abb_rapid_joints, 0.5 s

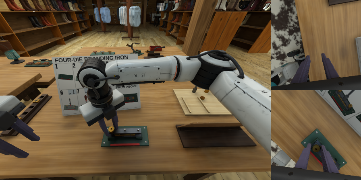R joints 96 5 -89 94 -84 91 57, 379 52 62, 0 0 -100, 54 -84 0, 32. L joints 110 75 -97 127 102 -97 -45, 340 310 98, 0 0 -100, 99 -13 0, 38. Torso joints 239. Base. Head -9 39. Camera 155 -13 440, 77 -12 -63, -15 -99 0
T_ROB_R: MoveAbsJ [95.9,4.7,-89.5,94.5,-84.0,90.8,57.2], vmax, fine, tool0;
T_ROB_R: g_MoveTo 32.3;
T_ROB_L: MoveAbsJ [110.0,75.0,-96.5,127.5,101.8,-96.9,-44.8], vmax, fine, tool0;
T_ROB_L: g_MoveTo 38.1;
Set_torso [239.4];
Set_base [0.0,0.0,0.0];
Set_head [-8.9,39.0];

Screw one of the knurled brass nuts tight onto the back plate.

T_ROB_R: MoveAbsJ [94.1,4.8,-87.6,94.8,-85.7,92.4,-11.1], vmax, fine, tool0;
Set_base [0.1,-0.1,0.0];
